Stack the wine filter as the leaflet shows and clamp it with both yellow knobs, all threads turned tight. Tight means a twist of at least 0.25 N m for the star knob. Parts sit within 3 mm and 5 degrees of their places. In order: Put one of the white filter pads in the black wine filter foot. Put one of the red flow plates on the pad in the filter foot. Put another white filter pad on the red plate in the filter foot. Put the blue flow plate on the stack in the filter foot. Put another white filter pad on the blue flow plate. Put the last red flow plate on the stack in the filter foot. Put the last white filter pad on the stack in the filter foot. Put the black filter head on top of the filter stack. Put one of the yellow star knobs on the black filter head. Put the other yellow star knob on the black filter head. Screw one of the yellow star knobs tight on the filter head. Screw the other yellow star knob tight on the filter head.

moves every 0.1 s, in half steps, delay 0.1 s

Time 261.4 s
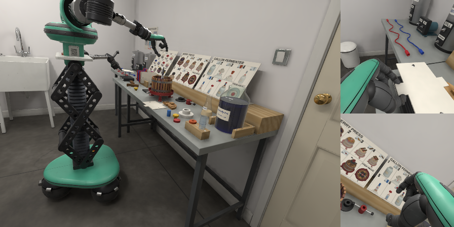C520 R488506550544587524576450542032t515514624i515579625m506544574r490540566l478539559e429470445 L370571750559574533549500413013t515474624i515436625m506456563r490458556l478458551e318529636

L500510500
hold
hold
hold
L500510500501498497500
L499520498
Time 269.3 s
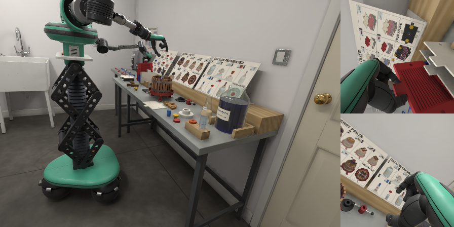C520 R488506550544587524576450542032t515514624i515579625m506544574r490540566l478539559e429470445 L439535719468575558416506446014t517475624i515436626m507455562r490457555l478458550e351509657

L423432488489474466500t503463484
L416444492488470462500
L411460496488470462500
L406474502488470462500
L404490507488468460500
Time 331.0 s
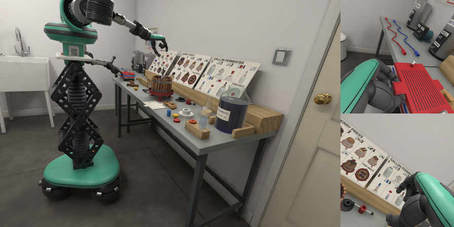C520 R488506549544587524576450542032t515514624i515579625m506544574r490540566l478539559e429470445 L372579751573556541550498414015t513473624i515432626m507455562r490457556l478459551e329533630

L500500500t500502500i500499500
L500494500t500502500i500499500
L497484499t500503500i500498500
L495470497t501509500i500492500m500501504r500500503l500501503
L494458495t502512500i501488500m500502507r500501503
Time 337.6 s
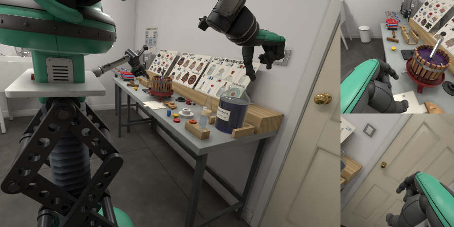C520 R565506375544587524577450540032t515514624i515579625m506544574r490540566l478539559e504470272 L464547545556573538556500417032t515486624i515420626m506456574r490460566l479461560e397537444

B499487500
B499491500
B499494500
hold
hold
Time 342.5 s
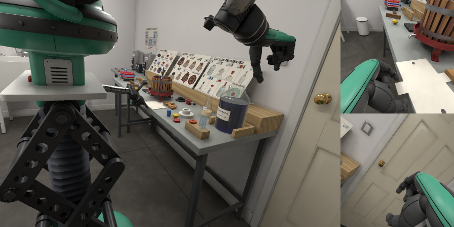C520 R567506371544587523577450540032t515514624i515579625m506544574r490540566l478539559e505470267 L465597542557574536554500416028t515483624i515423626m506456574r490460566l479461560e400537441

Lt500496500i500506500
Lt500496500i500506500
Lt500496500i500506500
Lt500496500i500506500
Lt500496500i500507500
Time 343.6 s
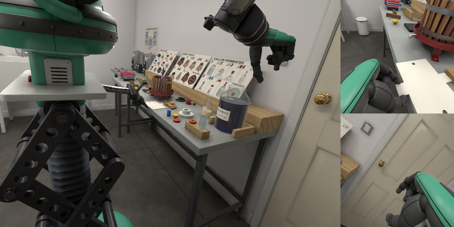C520 R567506371544587523577450540032t515514624i515579625m506544574r490540566l478539559e505470267 L465597542556574536554500416013t515475624i516436625m506456572r490460564l479461558e400537441

Li505533485m500500497r500500497l501499498
Lm500500497r500500497l501499498
Lm500500497r500500497l501499498
Lm500500497l500500498
Lm500500497r500499497l500500498
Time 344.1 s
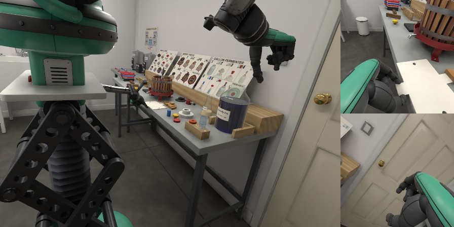C520 R567506371544587523577450540032t515514624i515579625m506544574r490540566l478539559e505470267 L465597542557574536554500416013t515475624i516436626m506456567r490460559l479460554e400537441

hold
Lm500499498l500499498
hold
Lm500499498r500499499
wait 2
L500494500r499498499
L500486500
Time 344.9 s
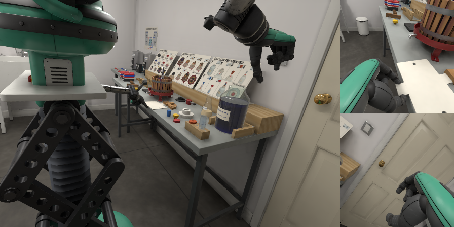C520 R567506371544587523577450540032t515514624i515579625m506544574r490540566l478539559e505470267 L465596542557574536554500416014t515475624i516436626m506455562r490457556l478459551e400537441

L500480500
L500474500
L500470500
L499468498500502500500
L499462498t505466487
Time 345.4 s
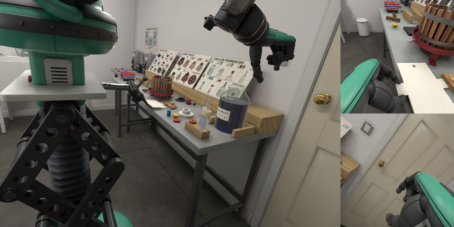C520 R567506371544587523577450540032t515514624i515579625m506544574r490540566l478539559e505470267 L465590542557574536554500416014t514475624i516436626m506455562r490457556l478459551e397537441

L500458500
L500464500
L502476499
L500486500t506466487
hold
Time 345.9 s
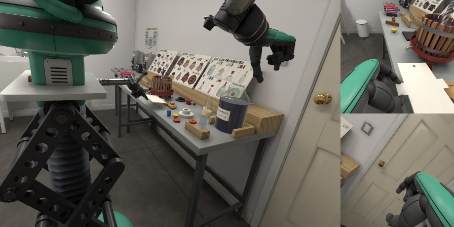C520 R567506371544587523577450540032t515514624i515579625m506544574r490540566l478539559e505470267 L465582542557574536553500415014t514475624i516436626m506455562r490457556l478459551e395536441

hold
hold
L500490500
L498478501e487494506
L492462502
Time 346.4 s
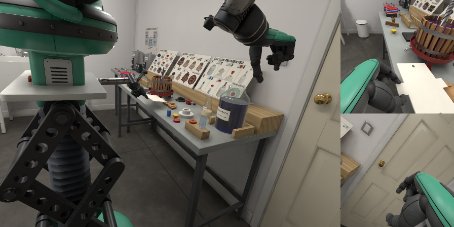C520 R567506371544587523577450540032t515514624i515579625m506544574r490540566l478539559e505470267 L465580542557574536553500415014t515475624i516436626m506455562r490457556l478459551e394536441

L490446501
L487432500
L488422502e474490512
L486418502e474488518
L486418502e480488517
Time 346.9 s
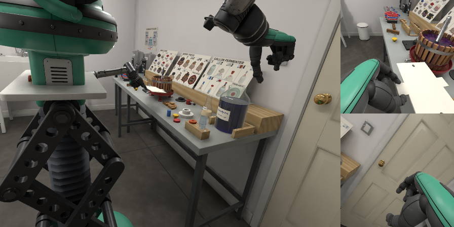C520 R567506371544587523577450540032t515514624i515579625m506544574r490540566l478539559e505470267 L461559543557574537554501416014t515475624i516436626m506455562r490457556l478459551e388534444

L486418502e484490517
L486420502e487488519
L488430502e489490520
L490438503
L494456502
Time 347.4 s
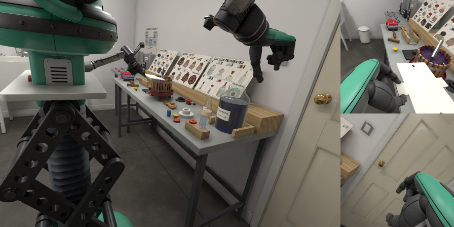C520 R567506371544587523577450540032t515514624i515579625m506544574r490540566l478539559e505470267 L458542544556574536554500416014t515475624i516436626m506455562r490457556l478459551e385531449

L496470501500502500500
L498486501
hold
L500498500
hold
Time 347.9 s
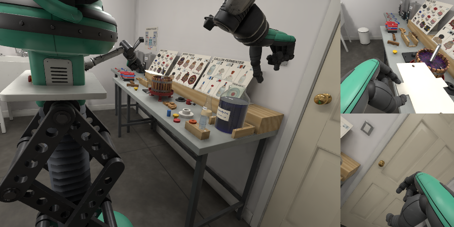C520 R567506371544587523577450540032t515514624i515579625m506544574r490540566l478539559e505470267 L458538544557574536553500415014t515475624i516436626m506455562r490457556l478459551e385530450

hold
B500502500
B500506500
B501511500
B501515500
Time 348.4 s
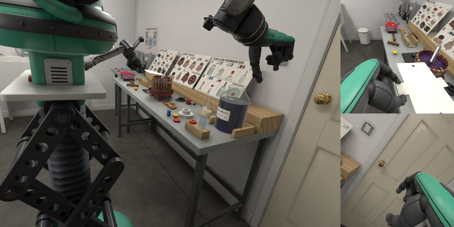C520 R566506374544587524577450540032t515514624i515579625m506544574r490540566l478539559e504470270 L456537546557574536553501415014t515475624i516436626m506455562r490457556l478459551e384530452

Lt505466486i505532485 B502519500
L499502503 B502523500
B502528501
B502532501
B503536500
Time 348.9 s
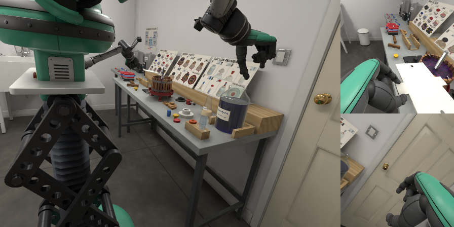C520 R561506386544587524577450540032t515514624i515579625m506544574r490540566l478539559e499470282 L451537558557574536553501415014t517474624i515436626m506455562r490457556l478459551e378530464

B503539500
B503543501
B503546501
B503549500
B504551500
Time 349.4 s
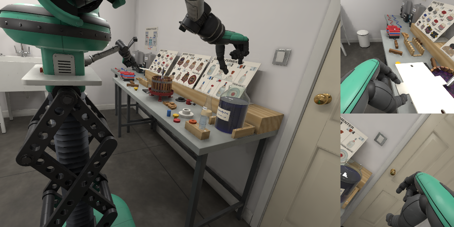C520 R550506410544587524577450541032t515514624i515579625m506544574r490540566l478539559e489470304 L440537582557574536553500415013t517474624i515436626m506455562r490457556l478459551e368530486

B504554501
B504556501
B504558500
Lt502467487i506533485 B505560500
B505562501
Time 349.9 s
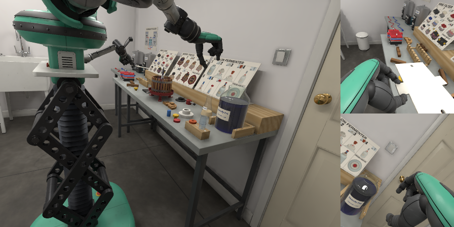C520 R538506436544587524576450541032t515514624i515579625m506544574r490540566l478539559e477470332 L428538608557574536554500416014t517474624i515436626m506455562r490457556l478459551e356530514

B504562501
B504563501
B505563501
B505563500
B504563500
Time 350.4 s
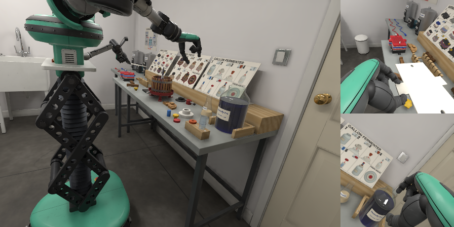C520 R524506467544587524576450541032t515514624i515579625m506544574r490540566l478539559e463470363 L414538639556574536554500416014t517474624i515436626m506455562r490457556l478459551e341530544

B504563501
B505562501
B505561501
Lt501467487 B504559501
B504557500
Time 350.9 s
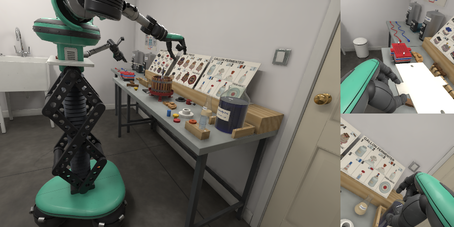C520 R510506498544587524576450541032t515514624i515579625m506544574r490540566l478539559e450470393 L399538669556574536554500416013t516474624i515436626m506455562r490457556l478459551e327530574

B504555500
B504553501
B504550501
B504547500
B503544500
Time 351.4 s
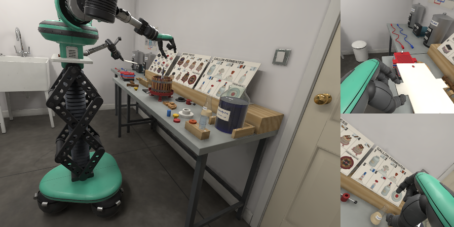C520 R498506524544587524576450541032t515514624i515579625m506544574r490540566l478539559e438470419 L387538695556574537554500416013t514474624i515436626m506455562r490457556l478459551e316530600

B503541501
B502537501
B502534500
B502530500
B502526500
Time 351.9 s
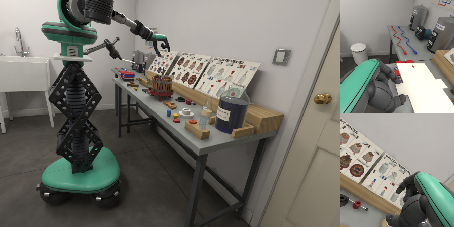C520 R490506542544587524576450541032t515514624i515579625m506544574r490540566l478539559e430470437 L379538713556574537554500416013t514474624i515436626m506455562r490457556l478459551e307530617

B502521500
B502517500
B501512501
Lt505467487 B500508500
hold
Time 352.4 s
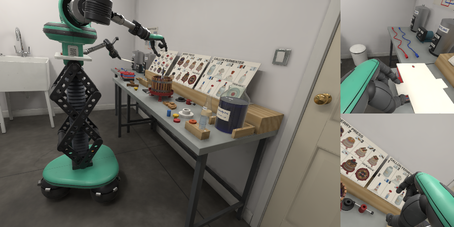C520 R487506550544587524576450541032t515514624i515579625m506544574r490540566l478539559e427470444 L375538720556574537554500416013t514474624i515436626m506455562r490457556l478459551e304530625

hold
hold
hold
hold
hold
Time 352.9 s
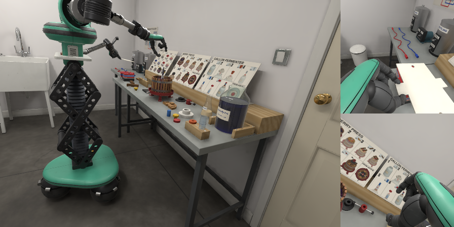C520 R487506549544587524576450541032t515514624i515579625m506544574r490540566l478539559e427470444 L375538720556574537554500416013t515474624i515436626m506455562r490457556l478459551e304530625

hold
hold
hold
L490504503
L480508508
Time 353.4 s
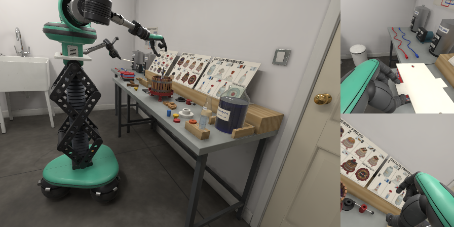C520 R487506549544587524576450541032t515514624i515579625m506544574r490540566l478539559e427470444 L375538720556574537554500416013t515474624i515436626m506455562r490457556l478459551e303530625

L465516515500502500500
L453524523500504500500
L444536528500504500500
L439542533500504500500e466486492
L442550537500504500500e470484497
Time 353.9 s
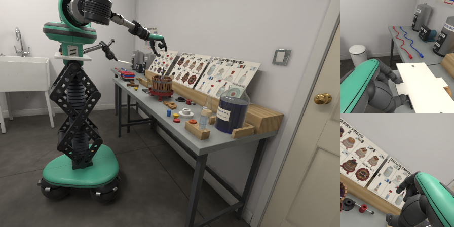C520 R487506549544587524576450541032t515514624i515579625m506544574r490540566l478539559e427470444 L362546727557574535552500414013t515474624i515436626m506455562r490457556l478459551e296528622

L447552537500504500500e480486502
L457550536e487490506
L468546531500502500500e492494509
L479536521500502500500
L488522514
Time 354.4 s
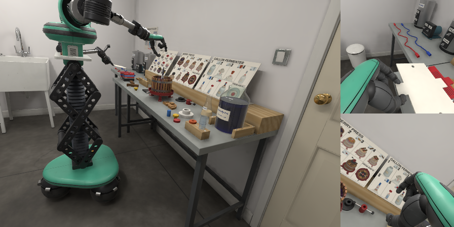C520 R487506549544587524576450541032t515514624i515579625m506544574r490540566l478539559e427471444 L351559735558574532549499413013t515474624i515436626m506455562r490457556l478459551e293525624

L494510508
hold
hold
hold
L512502511
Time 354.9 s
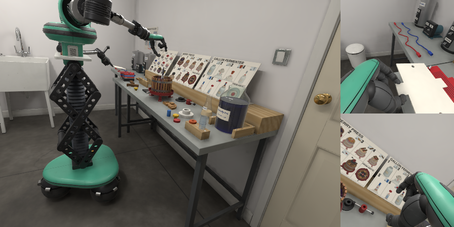C520 R487506549544587524576450541032t515514624i515579625m506544574r490540566l478539559e427470444 L351560736558574533549500413013t515474624i515436626m506455562r490457556l478459551e293525624

L525504526
L541506538
L551508543503498501500
L554510540
L554512532
